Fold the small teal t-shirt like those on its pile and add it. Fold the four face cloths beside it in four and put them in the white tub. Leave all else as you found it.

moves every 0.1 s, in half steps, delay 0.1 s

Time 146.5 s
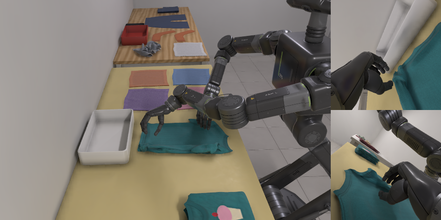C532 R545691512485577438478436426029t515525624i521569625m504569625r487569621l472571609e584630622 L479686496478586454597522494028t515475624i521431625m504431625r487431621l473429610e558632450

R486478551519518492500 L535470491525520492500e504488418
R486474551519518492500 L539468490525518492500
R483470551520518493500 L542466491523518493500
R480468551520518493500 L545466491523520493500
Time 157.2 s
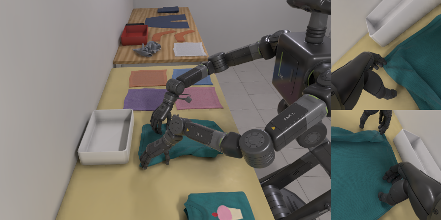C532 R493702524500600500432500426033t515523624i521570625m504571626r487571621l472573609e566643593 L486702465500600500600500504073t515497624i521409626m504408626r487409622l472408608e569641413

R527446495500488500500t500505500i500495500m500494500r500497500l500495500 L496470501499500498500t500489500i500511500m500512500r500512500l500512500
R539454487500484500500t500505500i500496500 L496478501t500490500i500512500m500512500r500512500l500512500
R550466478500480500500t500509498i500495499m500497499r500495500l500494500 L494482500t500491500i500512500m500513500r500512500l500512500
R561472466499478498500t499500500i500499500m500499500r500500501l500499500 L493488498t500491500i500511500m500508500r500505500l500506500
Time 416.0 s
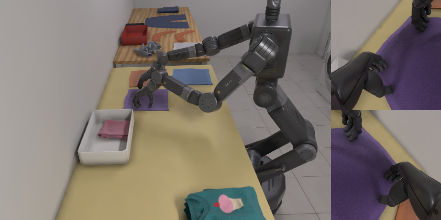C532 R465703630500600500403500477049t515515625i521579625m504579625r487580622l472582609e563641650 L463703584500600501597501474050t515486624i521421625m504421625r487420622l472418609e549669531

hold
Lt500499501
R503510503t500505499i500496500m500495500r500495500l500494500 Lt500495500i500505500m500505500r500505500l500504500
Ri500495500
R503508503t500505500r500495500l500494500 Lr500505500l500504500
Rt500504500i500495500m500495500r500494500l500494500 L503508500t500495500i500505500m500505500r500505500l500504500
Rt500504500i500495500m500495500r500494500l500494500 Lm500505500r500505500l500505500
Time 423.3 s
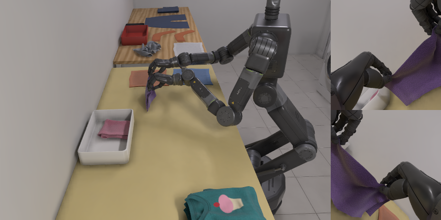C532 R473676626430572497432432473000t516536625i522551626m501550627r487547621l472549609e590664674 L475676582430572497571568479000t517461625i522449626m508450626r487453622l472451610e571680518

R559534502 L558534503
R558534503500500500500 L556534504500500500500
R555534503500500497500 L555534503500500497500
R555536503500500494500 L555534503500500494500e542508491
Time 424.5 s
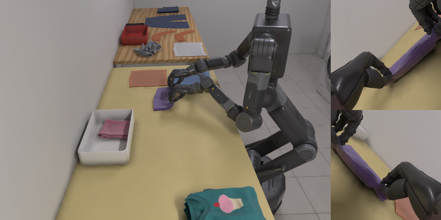C532 R502696627446584497420447472000t516536625i522551626m501550627r487547621l472549609e612673681 L504696583446584497583553480000t517461625i522449626m508450626r487453622l472451610e593685515

hold
R500500500
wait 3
L497498500
R497500500 L497500500
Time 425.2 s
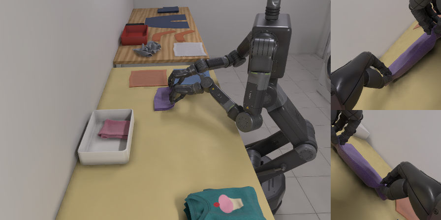C532 R502696627447585498419448472000t516536625i522551626m501550627r487547621l472549609e612673681 L505696583447585497583551480000t517461625i522449626m508450626r487453622l472451610e593686515

hold
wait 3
Rt504539480 Lt503460479i496524488m497512493r500499500
Rt503528487i497486493m503494495r500506501l499505501 Lt502471487i497514494m497506496r500494501l499495500
Rt500506497i499503499m502508498r500511501l498515501 Lt499495497i499497499m497493499r499487501l499488501
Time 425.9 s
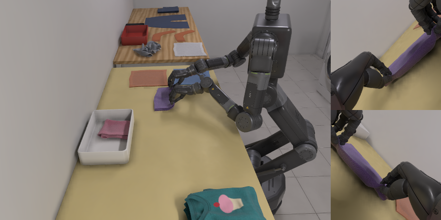C532 R502696627447585498419448472000t516536625i522551626m501550627r487547621l472549609e611673681 L504697583447585497583551480000t517461625i522449626m508450626r487453622l472451610e593685515

Rt500490499i500515500m501516499r499519501l498520501 Lt499512499i499485500m498486499r500480500l500481500
Rt501486500i503516499m501513499r500518500l500515500 Lt499516500i500484499m499486500r500486499l500485500
Rt500484500i502516498m502515499l501508499 Lt499518500i500484498m499484499r501492499l500489499
Rt500492501i500507499m501508500l502505499 Lt499509500i500493499m499492500r501494500l501494499
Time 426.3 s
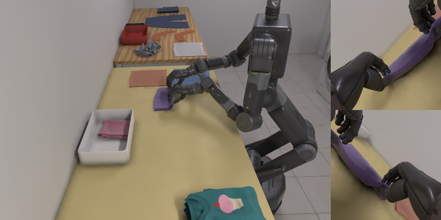C532 R502696627447585498419448472017t515531624i521564626m503563625r487564622l470567610e611673681 L504697583447585497583551480016t516468624i521437626m505438625r487436622l472434610e593685515

Rt500498500i500501500m500504500 Lt500502500i500499500
Rt500501501m500499501 Lm500501500r500497500l501498500
Rt500502500 Lm500501500
Rm500499500 Lt500499500
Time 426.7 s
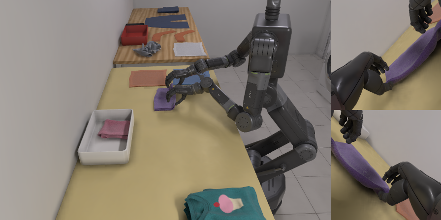C532 R502696627447585498419448472031t515523624i521570625m504570626r487569622l472572609e611673681 L504697583447585497583551480031t515477624i521431625m504430625r487430622l472428609e593685515

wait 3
R504480502499500493500t500494500i500506500m500506500r500507500l500506500 L503478500500502494500t500506500i500494500m500494500r500494500l500494500
R507462505498500486500t500490500i500510500m500510500r500511500l500509500e473468531 L507460502500504487500t500511500i500488500m500489500r500488500l501491500
R506448508500500482500l500509500 L504450505497510481500t500511500i500488500m500488500r500488500l501491500
R508450512500502482500 L501456507493518480500l500493500
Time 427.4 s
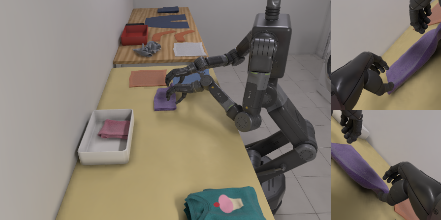C532 R503693628451587497417452472039t515520624i521574625m504574625r487575622l472577609e609670684 L505693583450587498585548479040t515481624i521426625m504426625r487425622l472423609e591685515

R507452518499504483500 L496460511492526481500m500497500
R505456525498506486500 L493466514492530481500
R503462529498506486500 L487470516491530484500t500501500l500499500
R503466531500506487500 L484474519491530484500
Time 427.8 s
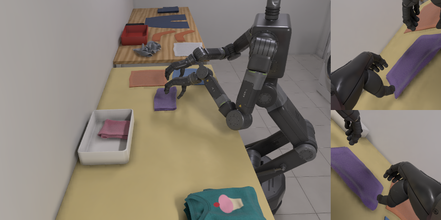C532 R505684631461592498411462474050t515514624i521580625m504579625r487580622l472582609e604663689 L505685586463593500586535463054t515488624i521418625m504418625r487418622l473416609e580683515

R504468536498506489500 L484478521490532482500
R504470539498506489500 L484482521490532482500
R504470536497506487500 L484486521491532484500
R505470533500506487500 L485488523491532484500
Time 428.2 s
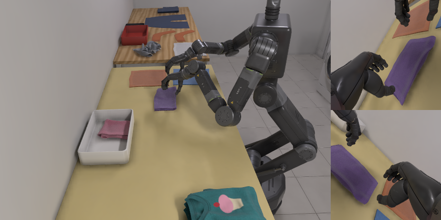C532 R506678638469595498407469479050t515514624i521580625m504579625r487580622l472582609e602658693 L502681590474596500579522443055t515488624i521418625m504418625r487418622l473416609e567677515

R506472532499506490500 L487492522493532485500
R509474529499506490500 L490496522495534488500
R509474529499506490500 L491498521497534490500
R509472526499506493500 L491498521498536491500
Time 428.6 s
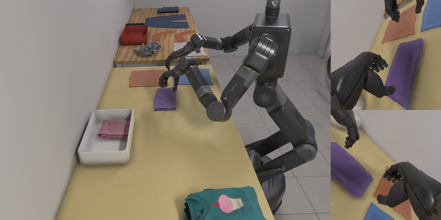C532 R507673645477597499404477483050t515514624i521580625m504579625r487580622l472582609e601654697 L499680594484599500566511425055t515488624i521418625m504418625r487418622l473416609e557672516

R509474526499506493500 L491500521499536493500
R511474525499506493500 L491502521499536493500
R512476526501508492500 L493504522498534491500
R514476525499508493500e499476517 L491506523498536491500
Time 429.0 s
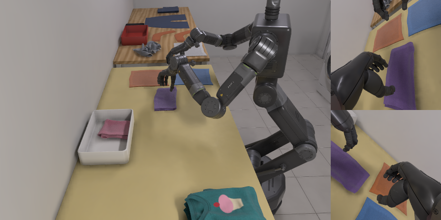C532 R508669649481598499403481486050t515514624i521580625m504579625r487580622l472582609e600650699 L498681598489599501548506413055t515488624i521418625m504418625r487418622l473416609e551668518

R514476525499506493500e500478516 L492510525498536491500
R512478524498506491500e500482513 L493512522499534493500
R513480521499506493500 L494512521499532493500
R513484518499506493500 L494512518498528494500
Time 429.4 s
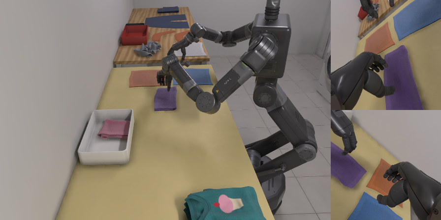C532 R511664655487599499401487492050t515514624i521580625m504579625r487580622l472582609e601646702 L496683603496600501523502403055t515488624i521418625m504418625r487418622l473416609e545664522

R510488512500504494500 L495510515499522496500
R506490510 L499508511499516496500
R504494505
L501500502
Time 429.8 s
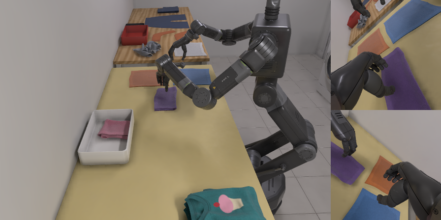C532 R513662658491600499401491495050t515514624i521580625m504579625r487580622l472582609e601644703 L495686607500600501506501400055t515488624i521418625m504418625r487418622l473416609e541661527

hold
hold
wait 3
R504498499 L503496497
hold
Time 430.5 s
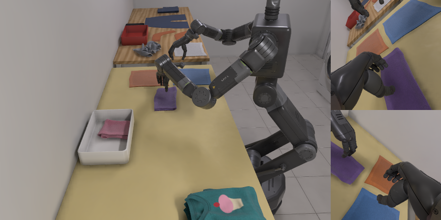C532 R513661659491600499401491495050t515514624i521580625m504579625r487580622l472582609e601644704 L495686607500600500506500400055t515488624i521418625m504418625r487418622l473416609e541661527

hold
hold
L502508499500502500500
L500518500500504500500
L501530502498506501500
